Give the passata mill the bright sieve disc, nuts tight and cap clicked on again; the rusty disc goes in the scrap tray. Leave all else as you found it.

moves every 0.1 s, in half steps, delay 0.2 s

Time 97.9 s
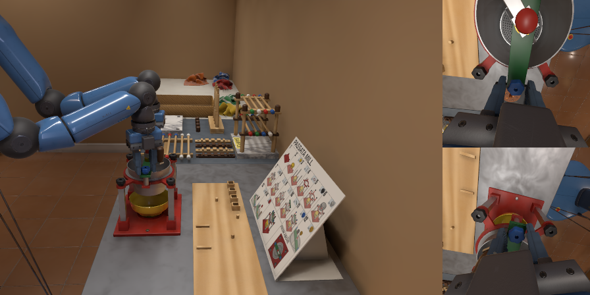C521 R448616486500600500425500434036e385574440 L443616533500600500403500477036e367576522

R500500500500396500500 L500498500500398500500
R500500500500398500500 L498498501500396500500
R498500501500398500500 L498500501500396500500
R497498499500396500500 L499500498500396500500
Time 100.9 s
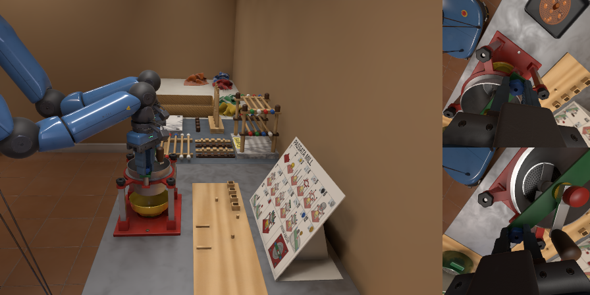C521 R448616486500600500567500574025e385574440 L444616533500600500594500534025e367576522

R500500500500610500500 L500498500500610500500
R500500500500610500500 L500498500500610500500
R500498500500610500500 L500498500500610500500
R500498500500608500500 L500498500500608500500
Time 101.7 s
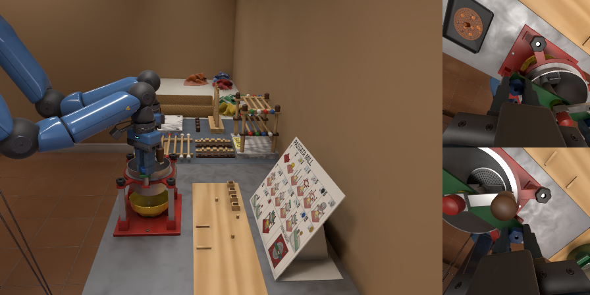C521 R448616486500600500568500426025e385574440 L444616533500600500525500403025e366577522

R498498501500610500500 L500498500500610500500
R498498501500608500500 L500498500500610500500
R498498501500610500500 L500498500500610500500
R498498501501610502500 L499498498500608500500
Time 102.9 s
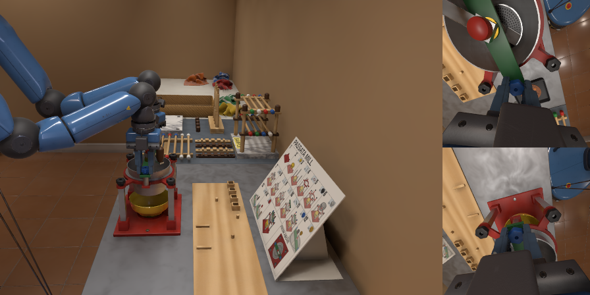C521 R448616486500600500402500518025e385574440 L444616533500600500422500563025e367576523

R500498500500524500500 L498498501500524500500
hold
R498500501500494500500 L498498501500492500500
R498500501500456500500 L499500498500456500500
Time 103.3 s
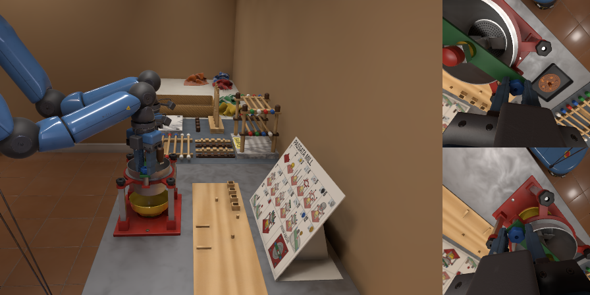C521 R448616486500600500411500546036e385574440 L443616533500600500444500583036e367576523

R500500500500416500500 L499500498500418500500
R500500500500400500500 L500500500500400500500
R499500498500398500500 L500500500500398500500
R499500498500398500500 L500500500500398500500
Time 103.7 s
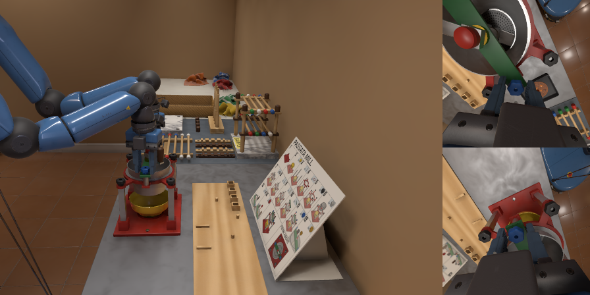C521 R448616487500600500401500486036e385574440 L443616533500600500406500535036e367576522

R500498500500396500500 L500498500500396500500
R500498500500396500500 L498498501500396500500
R500500500500398500500 L498498501500396500500
R500500500500398500500 L500500500500398500500
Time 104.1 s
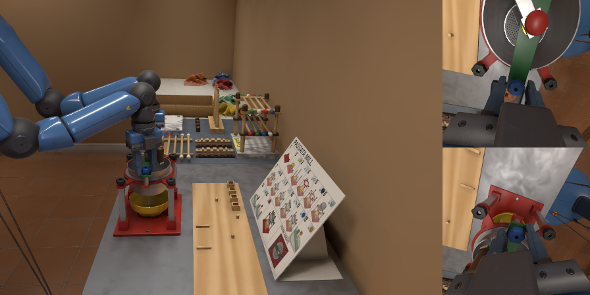C521 R448616486500600500440500420036e385574440 L443616533500600500409500458036e367577522

R500500500500396500500 L500500500500398500500
R500498500500396500500 L499500498500396500500
R499498498500398500500 L499500498500396500500
R500498500500398500500 L500498500500398500500
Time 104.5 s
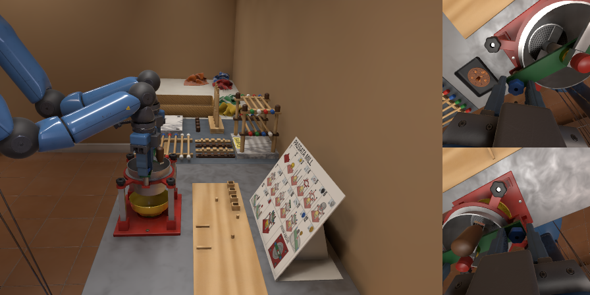C521 R448616486500600500504500400036e385574440 L443616533500600500456500410036e366577522

R498500501500396500500 L500498500500398500500
R498500501500396500500 L500500500500396500500
R500500500500398500500 L500500500500396500500
R500500500499398498500 L500498500500398500500
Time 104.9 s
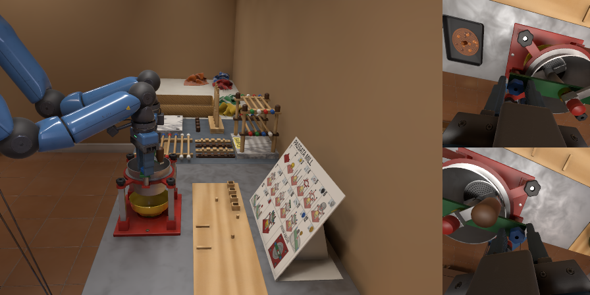C521 R448616486500600500574500432036e385574440 L443616533500600500533500405036e367577522

R500498500499396498500 L500498500500398500500
R499498498500396500500 L498500501500398500500
R500498500500396500500 L497500499499396498500
R500500500500398500500 L499500498499396498500
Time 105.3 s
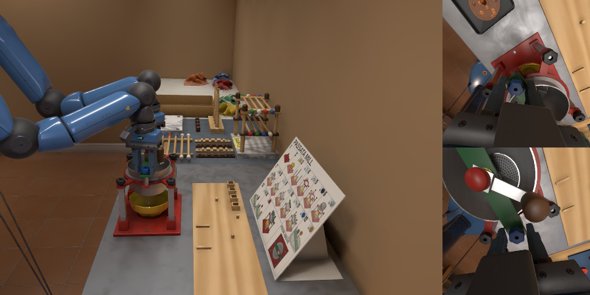C521 R448616486500600500599500514036e385574440 L443616533500600500594500465036e367576522

R498500501500398500500 L500500500500398500500
R500500500500398500500 L500498500500398500500
R500500500500404500473 L500498500500404500473
R500500500500440500500 L500500500500440500500
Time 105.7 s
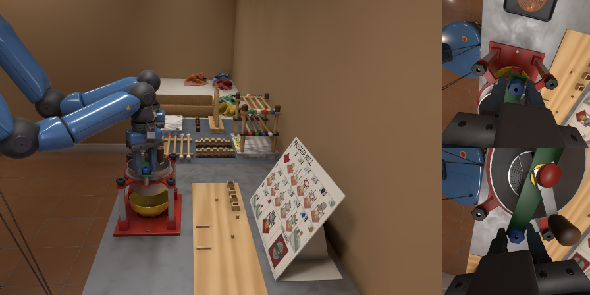C521 R448616487500600500568500573036e385574440 L443616533500600500595500532036e367576522

R499500498500478500500 L500500500500478500500
hold
R500498500
L498500501500500500500
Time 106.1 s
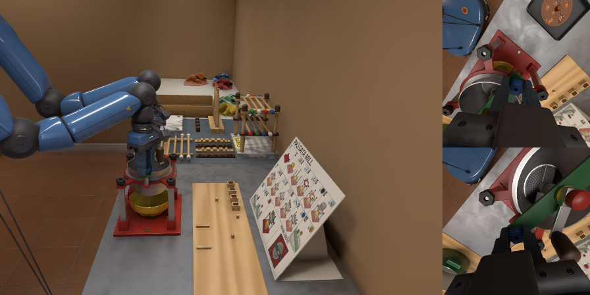C521 R448616486499600500546500589025e385574440 L444616533500600500583500556025e367576522

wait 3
R500498500499544498500 L498500501500544500500
R500498500499586498500 L498500501500588500500
R500498500500602500500 L500500500500602500500
R500498500500604500500 L500500500500602500500
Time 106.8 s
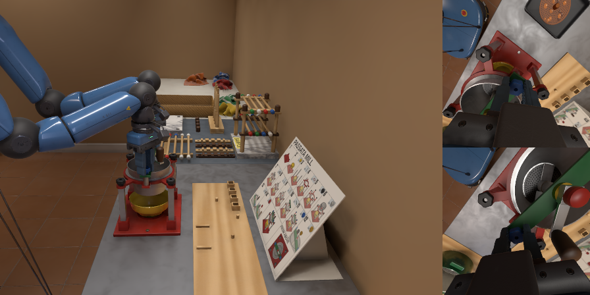C521 R448616486500600500565500576025e385574440 L444616533500600500593500536025e367577522

R500498500499604498500 L498500501500604500500
R500498500500604500500 L498500501500604500500
R500498500500604500500 L500500500500604500500
R500498500500604500500 L500500500500604500500
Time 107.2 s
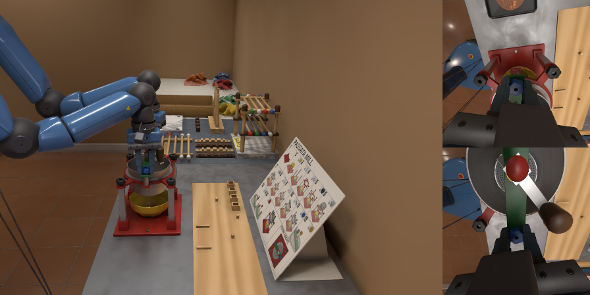C521 R448616486500600500600500498025e385574440 L444616533500600500587500451025e366577522

R500498500500602500500 L500500500500602500500
R498498501500602500500 L500500500500604500500
R498498501500604500500 L500500500500604500500
R498498501500604500500 L500500500500604500500
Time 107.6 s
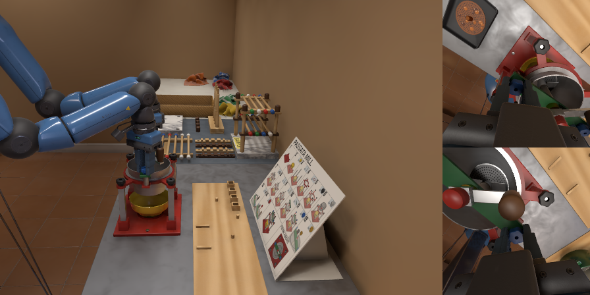C521 R448616486500600500570500428025e385574440 L444616533500600500527500404025e366577522

R498498501500604500500 L500500500500604500500
R498498501500604500500 L500500500500602500500
R498498501500602500500 L500500500500602500500
R498498501500602500500 L500500500500604500500
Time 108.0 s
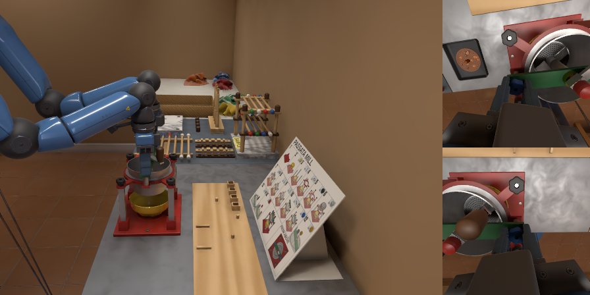C521 R448616486500600500508500400025e385574440 L444616533500600500459500409025e367577523

R498498501501604502500 L499500498500604500500
R498498501501604502500 L499500498500604500500
R498498501500604500500 L499500498500604500500
R498498501500602500500 L499498498500602500500
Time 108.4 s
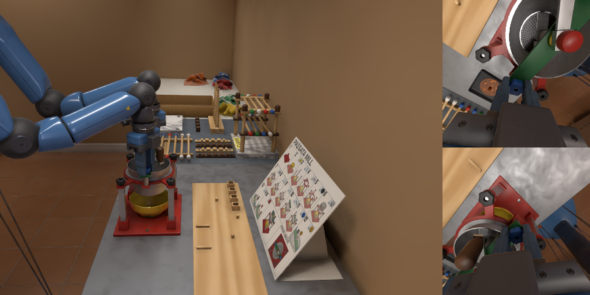C521 R448616486500600500435500424025e385574440 L444616533500600500407500464025e367576522

R498498501500588500500 L499498498500590500500
R498498501500574500500 L497498499500576500500
R499498503500566500500 L497500499500566500500
R499498503500560500500 L497500499500558500500
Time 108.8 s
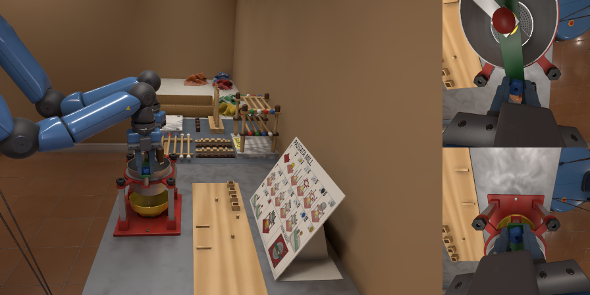C521 R448616486500600500401500484025e385574440 L444616533500600500406500533025e367576522

R501498502502552499500 L497500499500552500500
R501498502502544499500 L497500499500546500500
R501498502500530500500 L498500501500528500500
hold
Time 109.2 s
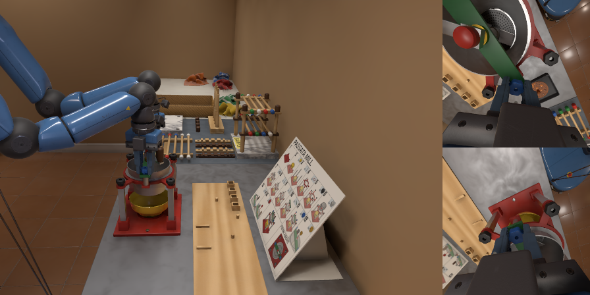C521 R448616486500600500403500523025e385574440 L444616533500600500426500567025e367576522

hold
R501498502500504500515 L498500501500506500515
hold
hold
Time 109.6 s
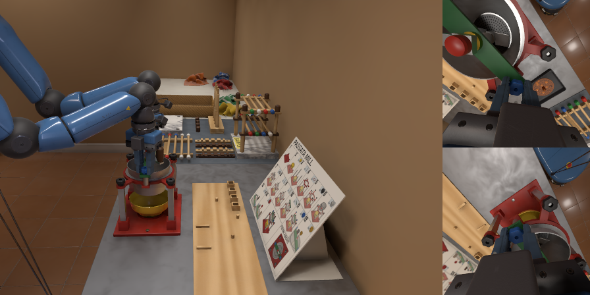C521 R448616486500600500405500530025e385574440 L444616533500600500430500572025e367576522

hold
L500498500
R499500498500502500500
R499496498 L499496498
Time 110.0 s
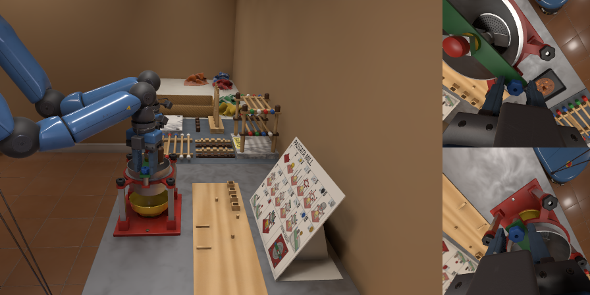C521 R448616487500600500405500532040e385574440 L443616533500600500432500573040e366577522

R499482498 L499482498
R500466500500498500494 L501470502500500500503
R512464501500494500500 L506470508499496498500
R527472505500488500478 L510482517500490496514
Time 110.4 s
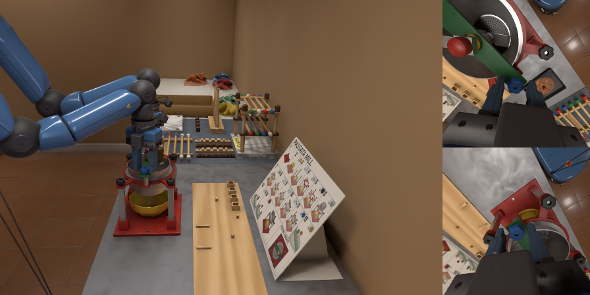C521 R448611486500600500405500531040e386573441 L444612533500600500432500573040e367576523

R552484511500478500500 L520504533501480493500
R570492518500468500479 L522522547500472491519
R573498534500462500500 L512522559498466492500
R566500547500464500495 L495514566498460496517
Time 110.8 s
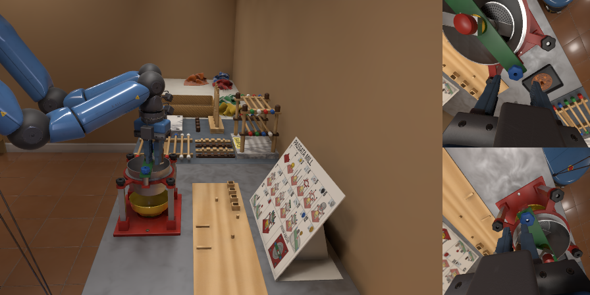C521 R458608489500600500401500516004e394566445 L447612540505600501422504563066e368575525

R545500550500470500500 L472502577498454501500
R520498544501478497500 L452494586498450505513
R491498528501486497500 L443488586496450506500
R470500512 L446488578499454507500
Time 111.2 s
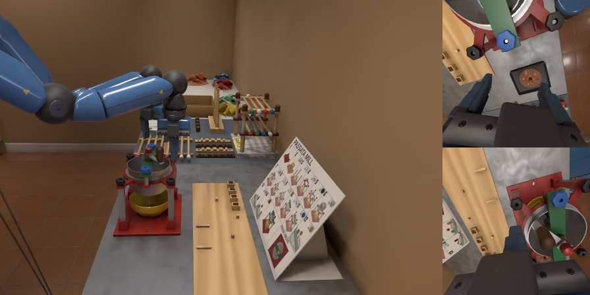C521 R469609499500600500400500492000e404554452 L441614559504600500404504528093e366576531

R466500498502498499500 L457490560501464506500
R470500492 L470492540500476504500
R474500486 L485496520499488503500
R475500483 L498500505501496502500
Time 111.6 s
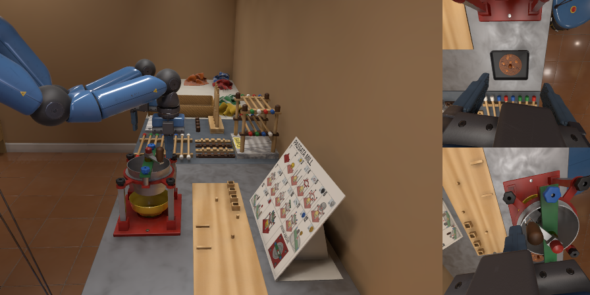C521 R462608499500600500400500490000e399559451 L432612571500600500400500505093e363576536

R473502484
R472502487
R471502489 L498498501
R473500495
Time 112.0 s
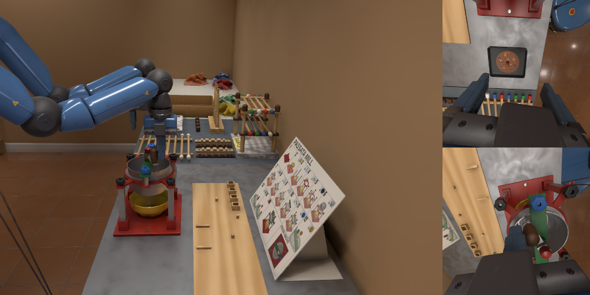C521 R456608496500600501400500490000e395564448 L432612571500600500400500504093e364576537

R488490503
R504478514
R498476529
R479478545
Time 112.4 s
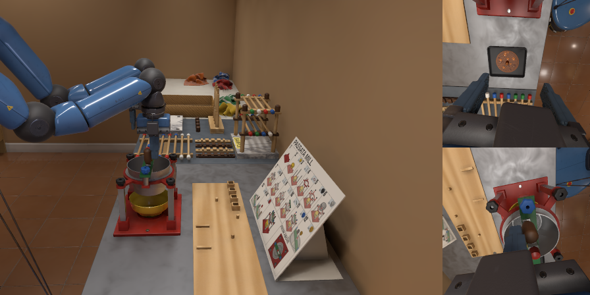C521 R454606497500600500400500490000e393565448 L432612571500600500400500504093e364576537

R464480552
R461482549
R468496537
R481510522
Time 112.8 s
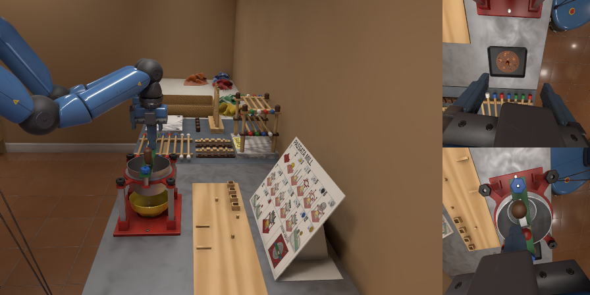C521 R447602508500600500400500490000e392563454 L432612571500600500400500504093e364576537

R493518508
R498518501
R500516500
R500514500
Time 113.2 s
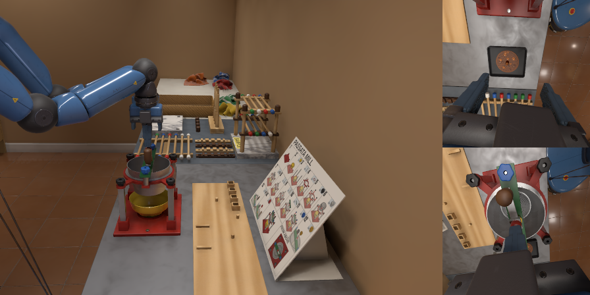C521 R446605510500600500400500490000e390563455 L432612571500600500400500504093e364576537

R499512498
hold
hold
hold
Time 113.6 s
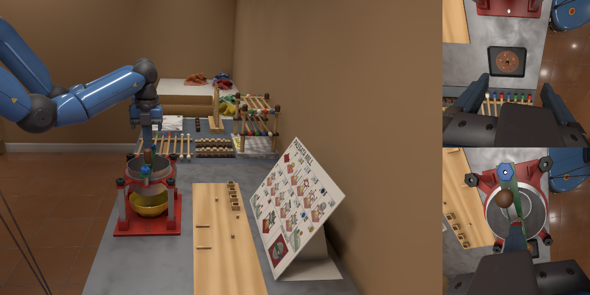C521 R446605510501600501400501490000e390563455 L432612571500600500400500504093e364576537

hold
R499512498
L503500501
L504502500
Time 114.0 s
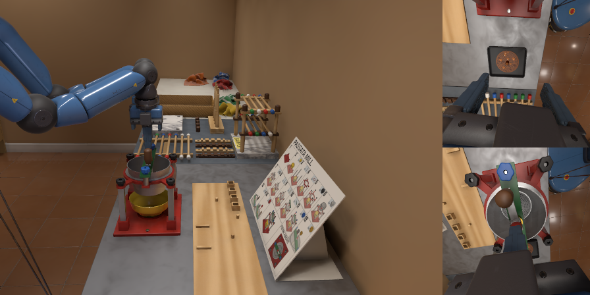C521 R446605510500600501400500490000e390563455 L432612571500600500400500504093e364576537

hold
L503500501
hold
hold
R499496498
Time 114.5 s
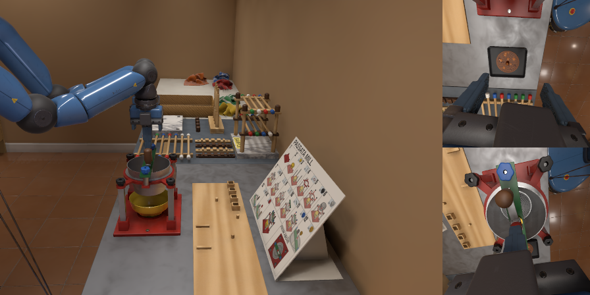C521 R446605510500600501400501490000e390563455 L432612571500600500400500504093e364576537

R498482496498498501511
R487478491502494499500
R470484479505488496533
R449498462507482492500
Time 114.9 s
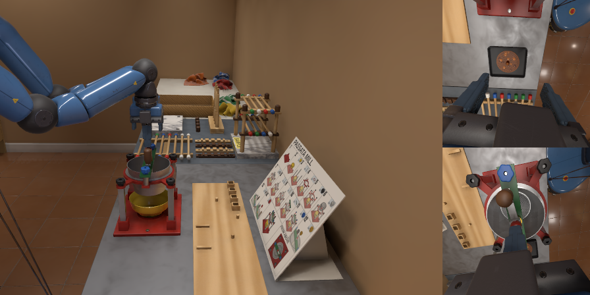C521 R445603509500600501401500488000e389564454 L433612571500600500400500504093e364576537

R437510450510476489540
R442516437508472490540
R453514427506470489540
R471512419502472490539
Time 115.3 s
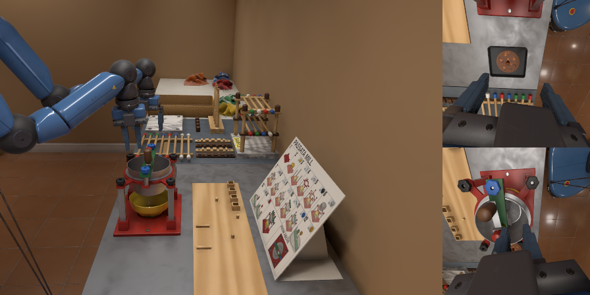C521 R432604497508599509405510469046e377577442 L432612571500600500400500504093e364576537

R486510412500474491539
R497508402498474492500
R500506401496474491512
R500504419495480494500
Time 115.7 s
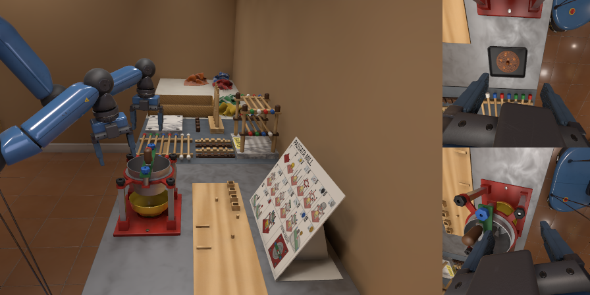C521 R429606479513599511414517453093e366584427 L432612571500600500400500504093e364576537

R500504443496486495500
R500502471
hold
hold
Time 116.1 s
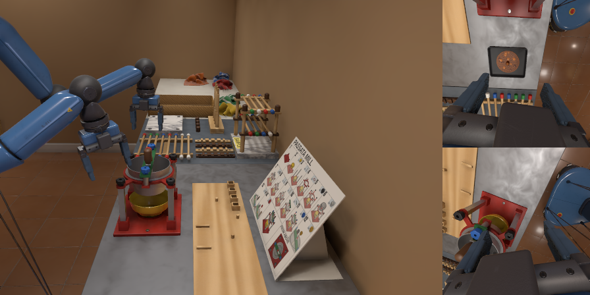C521 R429607466516598511420519443094e361586421 L432612571500600500400500504093e364576537

hold
hold
hold
hold
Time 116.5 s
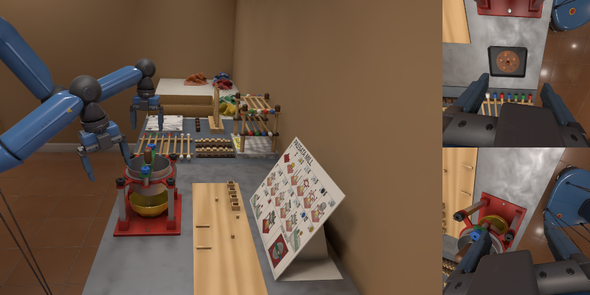C521 R429607466515598510420519443094e361586421 L432612571500600500400500504093e364576537

hold
hold
hold
hold
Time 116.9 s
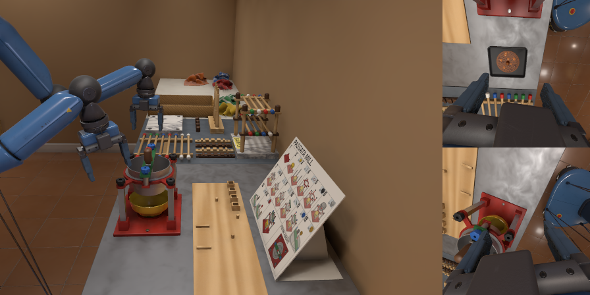C521 R429607466515598510420519443094e361586421 L432612571500600500400500504093e364576537

hold
hold
hold
hold
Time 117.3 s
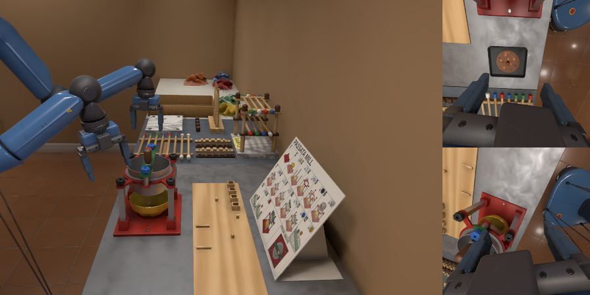C521 R429607466515598510420519443094e361586421 L432612571500600500400500504093e364576537

hold
hold
hold
hold
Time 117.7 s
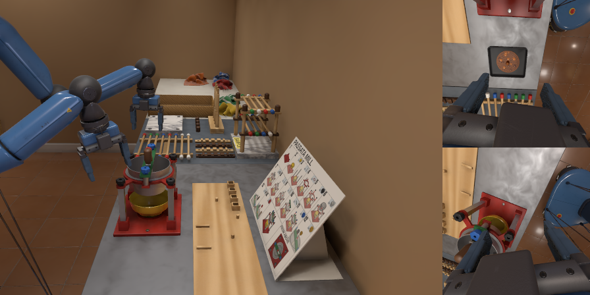C521 R429607466515598510420519443094e361586421 L432612571500600500400500504093e364576537

done
